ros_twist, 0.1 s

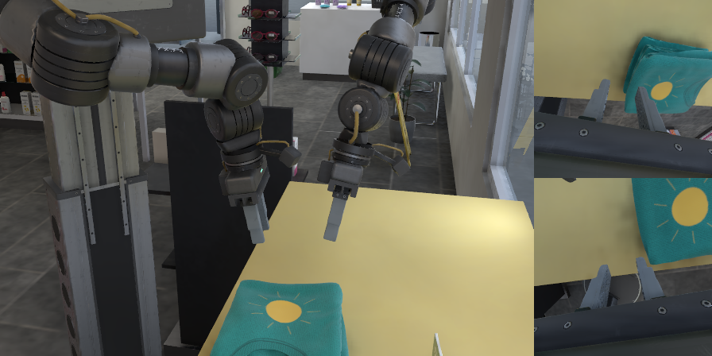R 417 114 960, 11 16 -98, 73 -68 -2, 36. L 492 210 963, 4 -30 -95, 71 -66 24, 36. Base. Camera 1194 -381 1432, -77 51 -38, 55 84 0

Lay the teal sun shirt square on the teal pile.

right_twist: {linear: {x: -0.001, y: 0.001, z: 0.007}, angular: {x: 0.03, y: 0.00, z: 0.00}}
right_gripper: {position: 0.036}
left_twist: {linear: {x: -0.003, y: 0.005, z: 0.007}, angular: {x: 0.03, y: 0.02, z: 0.00}}
left_gripper: {position: 0.036}
cmd_vel: {linear: {x: 0.000, y: 0.000}, angular: {z: 0.00}}
